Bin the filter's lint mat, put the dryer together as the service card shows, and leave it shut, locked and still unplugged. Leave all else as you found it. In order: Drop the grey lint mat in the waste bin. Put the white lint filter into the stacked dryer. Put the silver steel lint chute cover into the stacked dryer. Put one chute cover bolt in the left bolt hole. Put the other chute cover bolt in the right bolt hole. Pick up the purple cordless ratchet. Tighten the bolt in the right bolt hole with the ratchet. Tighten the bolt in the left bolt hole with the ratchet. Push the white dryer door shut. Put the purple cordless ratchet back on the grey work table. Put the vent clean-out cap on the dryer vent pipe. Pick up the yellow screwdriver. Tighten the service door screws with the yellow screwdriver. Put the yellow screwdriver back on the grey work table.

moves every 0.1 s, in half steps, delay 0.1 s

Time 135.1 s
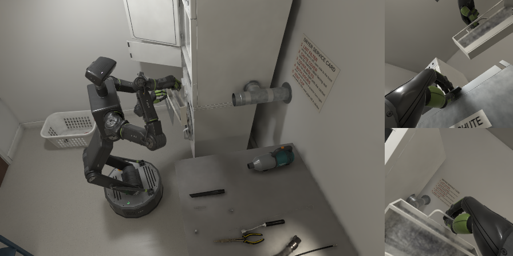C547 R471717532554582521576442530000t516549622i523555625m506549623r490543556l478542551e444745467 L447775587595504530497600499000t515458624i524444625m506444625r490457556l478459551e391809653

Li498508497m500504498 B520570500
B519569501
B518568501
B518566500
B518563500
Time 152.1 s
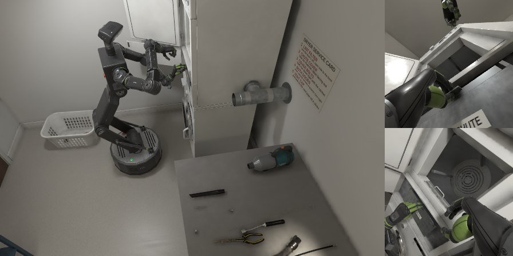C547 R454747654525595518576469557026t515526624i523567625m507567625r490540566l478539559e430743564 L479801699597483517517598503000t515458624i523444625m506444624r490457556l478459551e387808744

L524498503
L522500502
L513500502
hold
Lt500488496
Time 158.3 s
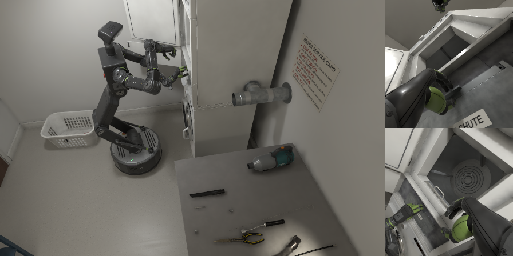C547 R454747654525595518576469557026t515526624i523567625m507567625r490540566l478539559e430743564 L483811699599499517500600501022t515472624i524435625m506434625r490460563l478461558e386810743

L457498492r500500502
L445498492r500500502l501500501
L441496492t500500501r500500502
L430496489r500500502e476508523
L414498486e472512524
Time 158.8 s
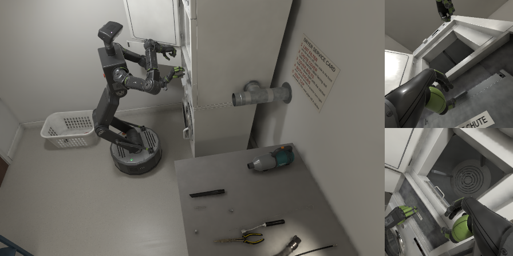C547 R454747654525595518576469557026t515526624i523567625m507567625r490540566l478539559e430743564 L469810697599500517500600501022t515472624i524435625m506434625r490460565l479461560e379813749

L403498485e465516524
L397498484e461520520
L404496484499500498500e465518515
L420498487e471516509
L453500494
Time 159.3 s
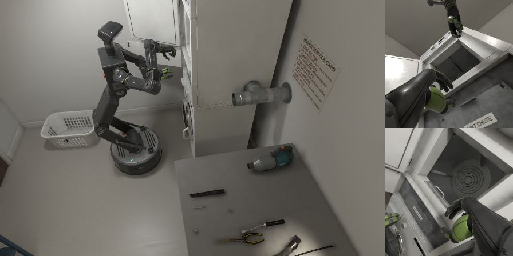C547 R454747654525595518576469557026t515526624i523567625m507567625r490540566l478539559e430743564 L444810692599500517500600500022t515472625i524435625m506434625r490460566l479461560e370818754

L483498498
hold
hold
hold
B499496499
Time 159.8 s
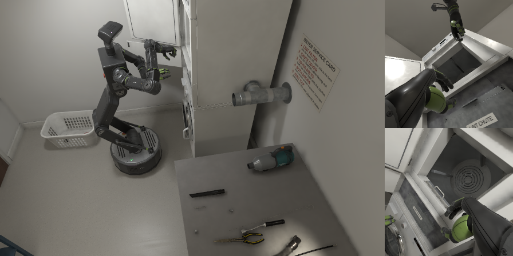C547 R454747654525595518576469557026t515526624i523567625m507567625r490540566l478539559e430743564 L442810692598500517500600500022t515472625i524435625m506434625r490460566l479461560e369818754

B498490496
B497483493
B496477491
B494470488
B493463486
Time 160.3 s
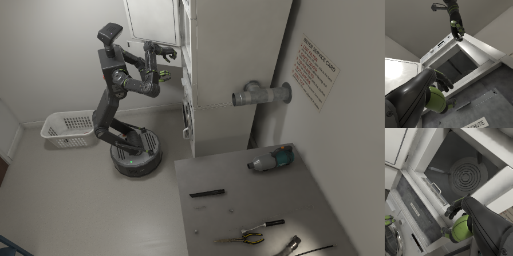C547 R456747642525595517578469555026t515526624i523567625m507567625r490540566l478539559e429743551 L445810680599500514500600500022t515472625i524435625m506434625r490460566l479461560e373818743

B492458484
B491453482
B490449479
B489446478
B488443477
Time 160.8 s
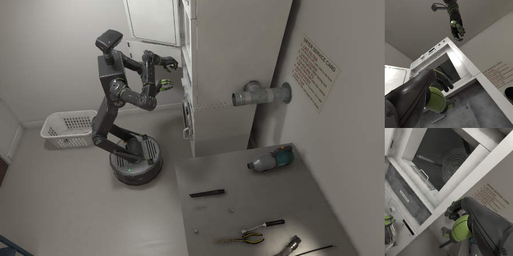C547 R459747607526595516581469549026t515526624i523567625m507567625r490540566l478539559e425743519 L450810645600500507500600500022t515472625i524435625m506434625r490460566l479461560e384818714

B488440477
B488439476
B488439476
B488439476
B488440476
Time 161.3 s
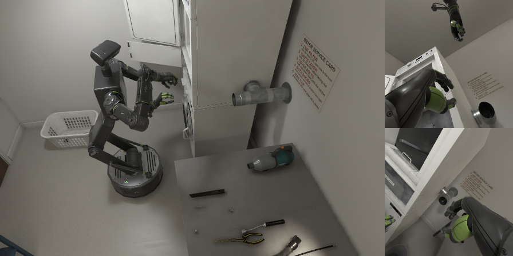C547 R459747563528595513586469542026t515526624i523567625m507567625r490540566l478539559e417743479 L454810602600500498500600500022t515472625i524435625m506434625r490460566l479461560e394818677

B488442477
B489444478
B490447479
B490452481
B491457483
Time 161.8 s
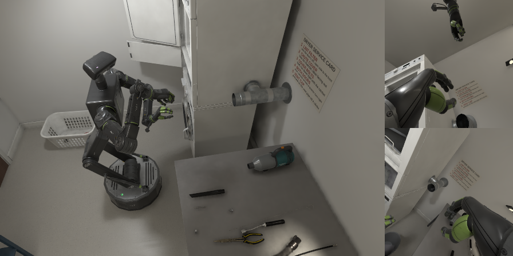C547 R455747523529595511589469534026t515526624i523567625m507567625r490540566l478539559e407743443 L454810563600500490500600500022t515472625i524435625m506434625r490460566l479461560e400818643

B493462485
B494468488
B495475490
B497481493
B498488495
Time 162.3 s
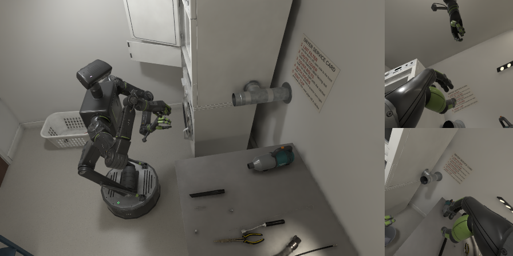C547 R452747502529595510590469530026t515526624i523567625m507567625r490540566l478539559e401743425 L452810542599499486501600500022t515472625i524435625m506434625r490460566l479461560e402818624

B499495498
B501496499
B505490500
B509481500
B513473500
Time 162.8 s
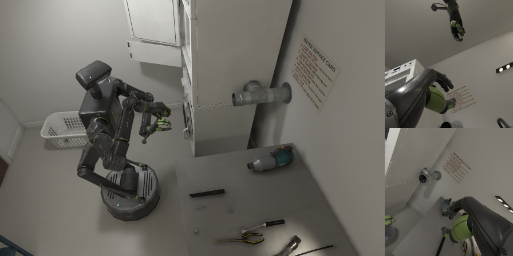C547 R453746499530595509590469530026t515526624i523567625m507567625r490540566l478539559e402743419 L454810538599499485501600499022t515472625i524435625m506434625r490460566l479461560e404818618

B517466499
B520459499
B522454499
B524449499
B526446499
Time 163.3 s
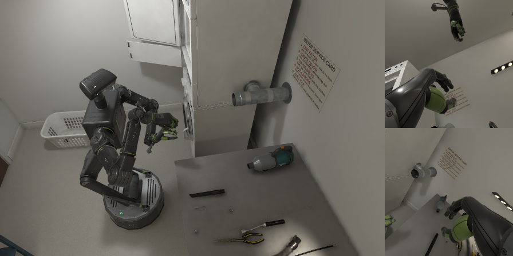C547 R466747475529595509590469530026t515526624i523567625m507567625r490540566l478539559e414743396 L466810514599499485501600500022t515472625i524435625m506434625r490460566l479461560e417818596

B527443499
B528441499
B529440499
B528441499
B527443499
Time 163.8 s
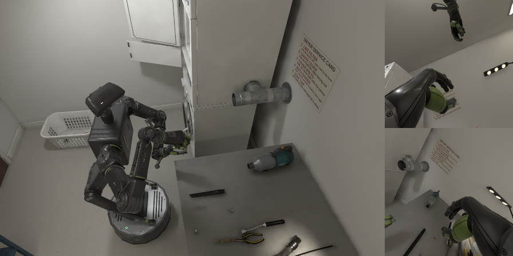C547 R483747442529595510590469529026t515526624i523567625m507567625r490540566l478539559e430743365 L484810482599500485500600500022t515472625i524435625m506434625r490460566l479461560e434818565

B526445499
B524449499
B522455499
B519461499
B516467499
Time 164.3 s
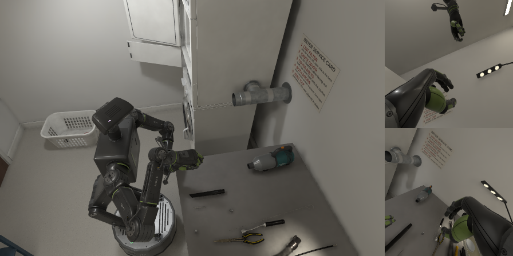C547 R497747416529595510591469529026t515526624i523567625m507567625r490540566l478539559e444743339 L497810456599500484500600500022t515472625i524435625m506434625r490460566l479461560e448818539

B512474500
B508482500
B505490500
hold
hold
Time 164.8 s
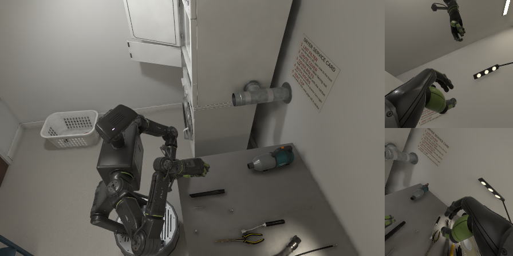C547 R501747408529595509591469529026t515526624i523567625m507567625r490540566l478539559e449743331 L502810447599499484501600500022t515472625i524435625m506434625r490460566l479461560e453818531

hold
hold
hold
hold
hold
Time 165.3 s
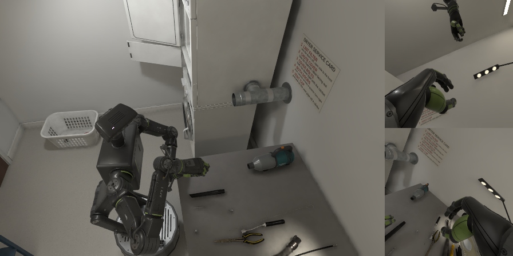C547 R501747408529595509591469529026t515526624i523567625m507567625r490540566l478539559e448743331 L502810448599500484501600500022t515472625i524435625m506434625r490460566l479461560e453818530

hold
hold
hold
Lt500501500i500499501
Lt499508501i499489502m500508495
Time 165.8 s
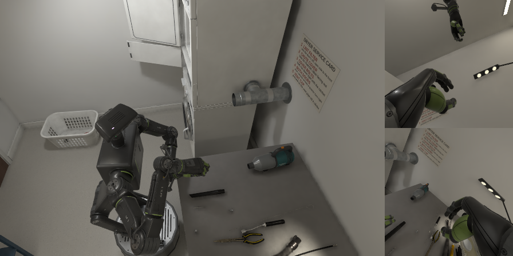C547 R501747408529595509591469529026t515526624i523567625m507567625r490540566l478539559e448743331 L502810448599499484501600500022t515472625i524434625m506434625r490460566l479461560e453818531

Lt499522502i497475502m499520479
Lt500534500i494467499m500522462
Lt501533497i495471497m500513459
Li496483496m501504474
Li496493498m501500487
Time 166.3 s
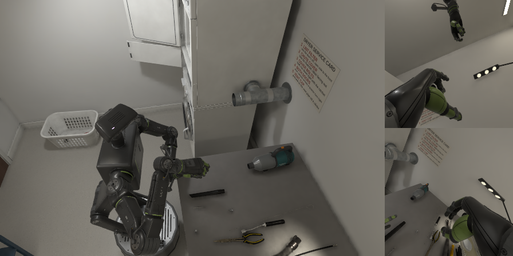C547 R501747408529595509591469529026t515526624i523567625m507567625r490540566l478539559e448743331 L502810448599499484501600500067t515509624i518397625m506457580r490460566l479461560e453818530

Lm500500495
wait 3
Lm500500499
hold
hold
L496506489500504512500t500485502i500515502
L496516477501510522500t500483502i500516502
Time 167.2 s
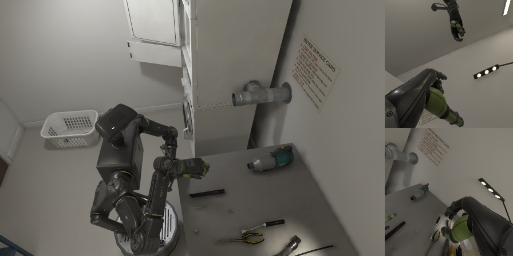C547 R501747408529595509591469529026t515526624i523567625m507567625r490540566l478539559e448743331 L502811448599500484500600500071t515512623i515395624m506457574r490460566l479461560e453819530

L496520468500512530500t500485501i500515501
L497522465500512532500t500490500i500510500
L496522463501514534500t500491500i500510500
L494524464501514534500t500488500i500511500e506498490
L494524464501514534500t500490500i500511500
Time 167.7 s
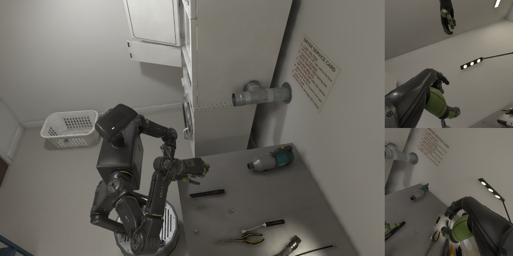C547 R501747408529595509591469529026t515526624i523567625m507567625r490540566l478539559e448743331 L501818437592529473471596502038t515490625i515418626m506457574r490460566l479461560e453820527

L497524465501514534500t500491500i500512500
L498524464501514534500t500491500i500508500
L498524464501514534500t500491500i500507500
L498522463501514534500t500496499i501507499
L498524463501514534500t501484495i502520494m500499498r500500498l500500498e516492484
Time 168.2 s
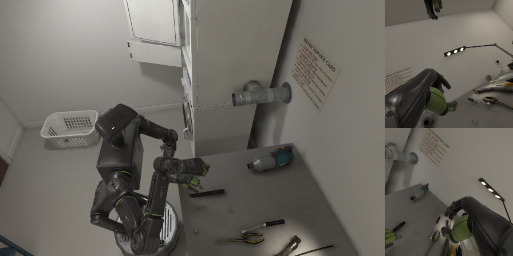C547 R501747408529595509591469529026t515526624i523567625m507567625r490540566l478539559e448743331 L500827427574556462443581508017t515476625i515431626m506457574r490460566l479461560e454820524

L498524464500514532500t500494498i500507498m500499500r500500499l500500499e520488482
L498524464501514534500t501485496i502512496m500500498r500500498l500500498
L498524464502514533500t499506502i498489503m500500502r500500501l500500501
L498526464502514533500
L498526464501514534500i498489503
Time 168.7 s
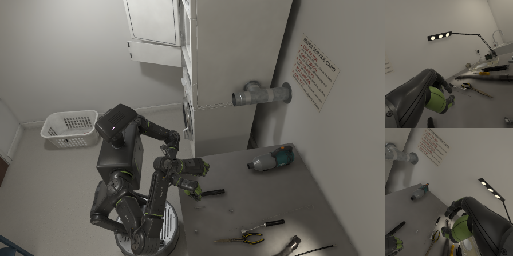C547 R501747408529595509591469529026t515526624i523567625m507567625r490540566l478539559e448743331 L499835416547576455422560518003t516466622i516441624m506456573r490460565l479461559e458817519

L500526463501512534500e521480477
L499526462501512534500e523478476
L500526463501514534500e523478476
L500528463501514534500e522478474
L500528463501514534500e522476470
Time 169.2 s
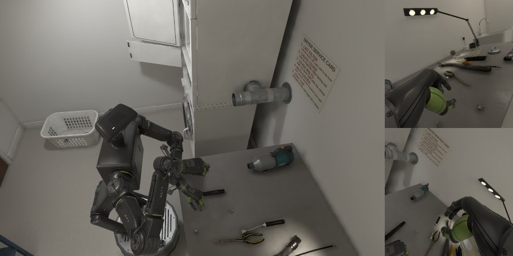C547 R501747408529595509591469529026t515526624i523567625m507567625r490540566l478539559e448743331 L498843405515586451410532528013t515473624i515434625m506456575r490460566l479461559e464812512

L498528464501514534500e521474468
L498528464500514532500e521472463
L499524466500512530500
L501520472501510527500
L498510485500506516500
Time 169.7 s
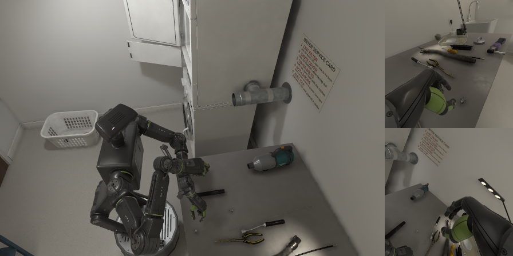C547 R501747408529595509591469529026t515526624i523567625m507567625r490540566l478539559e448743331 L497851394483586452408504540013t515473624i515434625m506456575r490460566l479461559e469805503

L498502497
hold
hold
hold
hold
